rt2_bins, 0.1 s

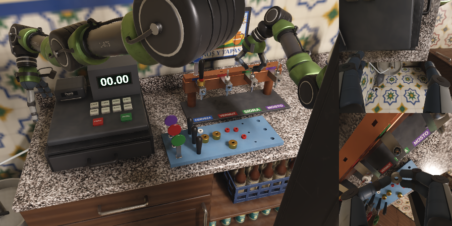R 649 -205 1127, 1 -2 -100, -58 -81 0, 15, tips 0 -17 129, 12 16 130, -12 16 131. L 580 627 1149, 0 0 -100, -99 12 0, 126, tips 0 75 145, 12 -74 147, -12 -74 147. Base. Camera -289 327 1687, 79 -15 -60, -21 -98 -4

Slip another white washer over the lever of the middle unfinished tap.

0 133 124 128 128 128 128 232 128 128 128 128 128 128 128 128 128 128 128 128 128 128 128 0 128 128 128 128 128 128 128 128 128 128 128 128
